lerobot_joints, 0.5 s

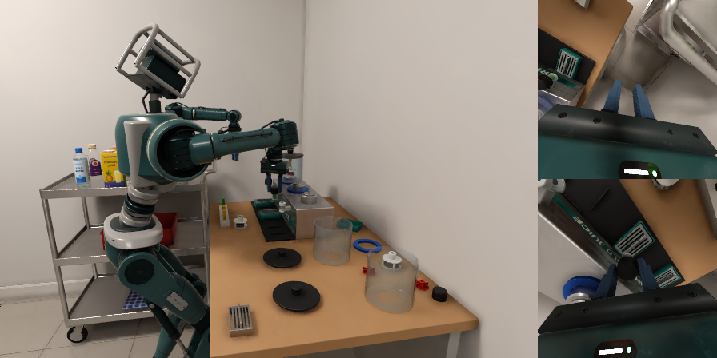R joints 98 17 -104 86 -82 79 -155, 481 -34 132, 0 0 -100, -68 74 0, 35. L joints 118 59 -115 100 104 -87 37, 458 314 213, -1 0 -100, 1 100 0, 22. Torso joints 363. Base. Camera -182 -1109 504, 49 83 -25, 86 -51 0
{"right_j1.pos": 97.5, "right_j2.pos": 16.7, "right_j3.pos": -103.6, "right_j4.pos": 86.0, "right_j5.pos": -81.8, "right_j6.pos": 79.2, "right_j7.pos": -154.8, "right_grip.pos": 32, "left_j1.pos": 117.7, "left_j2.pos": 58.6, "left_j3.pos": -115.0, "left_j4.pos": 100.0, "left_j5.pos": 104.1, "left_j6.pos": -86.9, "left_j7.pos": 37.4, "left_grip.pos": 20, "t1.pos": 363.1, "forward.pos": 0.0, "left.pos": 0.0, "turn_left.pos": 0.0}

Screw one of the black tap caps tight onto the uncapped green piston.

{"right_j1.pos": 98.6, "right_j2.pos": 16.2, "right_j3.pos": -105.2, "right_j4.pos": 85.6, "right_j5.pos": -80.5, "right_j6.pos": 78.1, "right_j7.pos": -129.3, "right_grip.pos": 18, "left_j1.pos": 117.6, "left_j2.pos": 58.5, "left_j3.pos": -115.1, "left_j4.pos": 99.9, "left_j5.pos": 104.0, "left_j6.pos": -86.8, "left_j7.pos": 37.4, "left_grip.pos": 20, "t1.pos": 363.7, "forward.pos": 0.0, "left.pos": 0.0, "turn_left.pos": 0.0}
